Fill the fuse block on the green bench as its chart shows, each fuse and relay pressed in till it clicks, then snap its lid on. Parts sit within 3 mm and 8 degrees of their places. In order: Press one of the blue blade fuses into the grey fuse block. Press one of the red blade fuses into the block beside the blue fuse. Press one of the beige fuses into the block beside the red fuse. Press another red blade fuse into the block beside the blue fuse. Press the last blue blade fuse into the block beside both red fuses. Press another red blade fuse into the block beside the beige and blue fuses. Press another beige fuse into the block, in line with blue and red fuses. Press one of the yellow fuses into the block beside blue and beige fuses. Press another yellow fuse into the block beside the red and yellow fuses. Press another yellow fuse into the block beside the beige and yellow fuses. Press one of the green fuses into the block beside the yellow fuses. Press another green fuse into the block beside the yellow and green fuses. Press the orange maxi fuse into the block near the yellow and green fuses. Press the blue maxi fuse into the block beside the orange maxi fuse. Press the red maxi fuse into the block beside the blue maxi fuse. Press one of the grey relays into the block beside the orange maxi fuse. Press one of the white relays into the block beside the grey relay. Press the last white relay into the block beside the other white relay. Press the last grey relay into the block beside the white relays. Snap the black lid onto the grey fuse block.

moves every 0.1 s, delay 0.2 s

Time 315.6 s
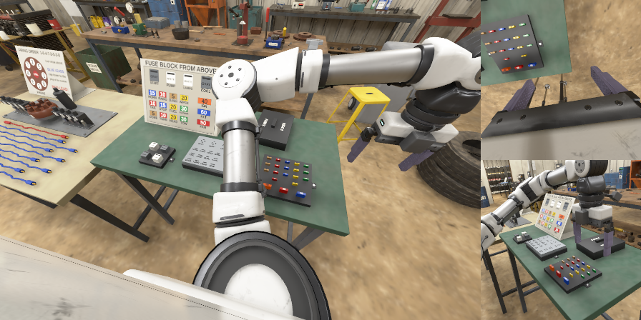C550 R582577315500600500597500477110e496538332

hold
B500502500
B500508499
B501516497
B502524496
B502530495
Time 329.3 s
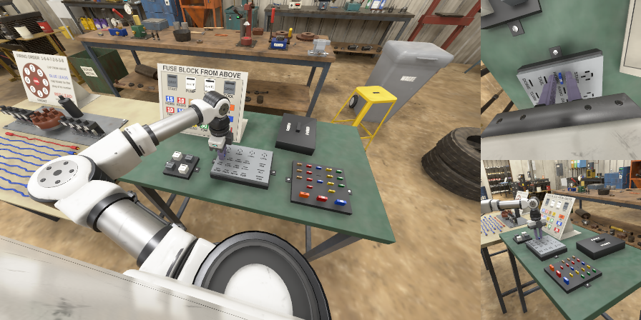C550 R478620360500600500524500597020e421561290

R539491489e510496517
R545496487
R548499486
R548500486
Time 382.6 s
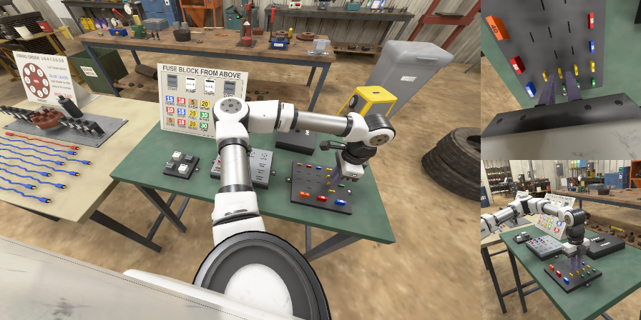C550 R581622330500600500524500597020e491560338

hold
hold
R499506500
R499511499
R500511499
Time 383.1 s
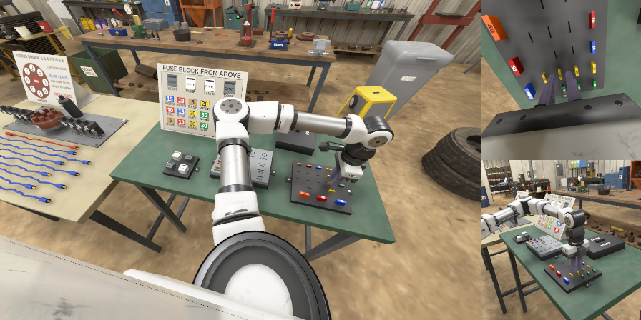C550 R581623330500600500524500597020e491561338

R500508500
R500504500
hold
R500500500500500500480
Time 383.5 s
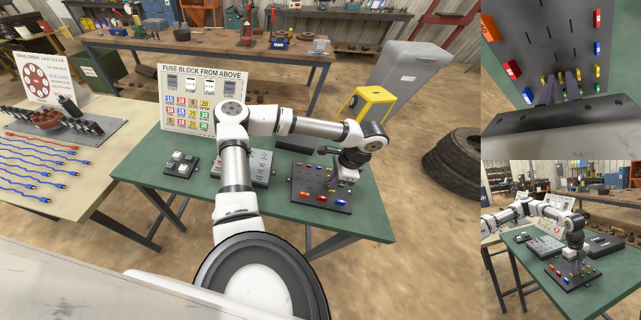C550 R581627330500600500524500597020e491563338

hold
hold
hold
hold
hold
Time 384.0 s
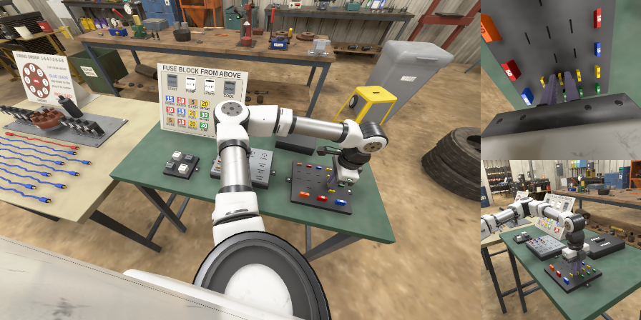C550 R581628330500600500524500597005e491563338

hold
hold
R500493500
R499484500
R494473501
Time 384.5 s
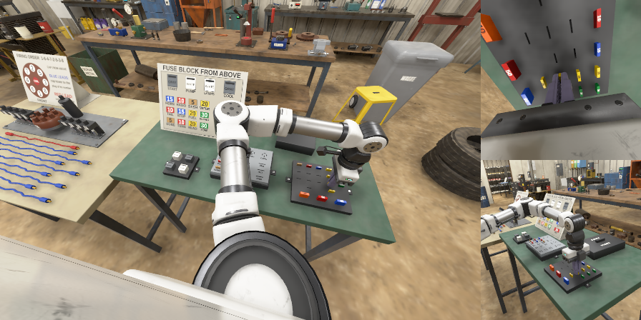C550 R581627330500600500524500597004e491562338

R486467503
R471471506
R457481509
R449491511
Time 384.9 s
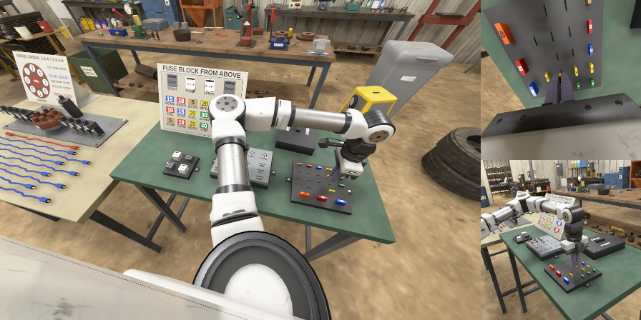C550 R576616331500600501524499597004e484556336

R447497511
R447500511e449506480
R447500511e451508477
R447500511
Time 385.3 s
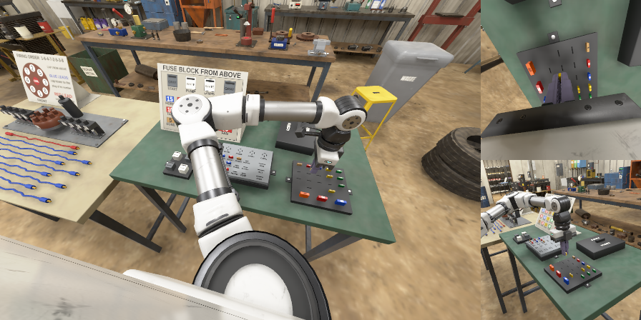C550 R555612336501600501524499597004e461557329

R447500511
R447500511
R447500511
R447500511
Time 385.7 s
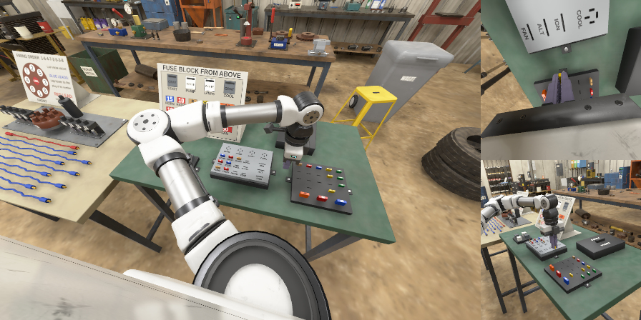C550 R531612340501600500524499597004e442560316

R447501511
R447502511
R449505511
R460511509
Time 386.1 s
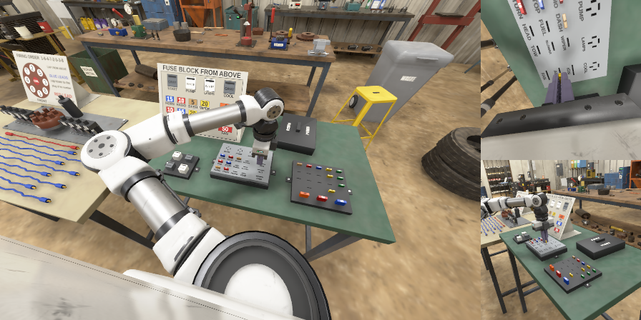C550 R508612345501600500524500597004e427563301

R473516506
R487514503
R496510501
R500505500
